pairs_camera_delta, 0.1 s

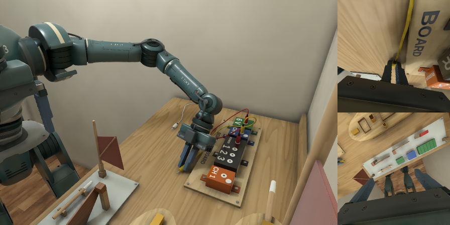R -261 46 377, 1 87 49, -68 37 -64, 110. L 49 166 718, -39 92 6, 71 34 -61, 12. Base. Camera 516, -1 -87 -49

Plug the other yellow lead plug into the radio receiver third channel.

R: position x=+0 y=+0 z=+0 | L: position x=+3 y=-18 z=-11 rotation rx=-1.5 ry=+3.0 rz=-2.1 grip=-11
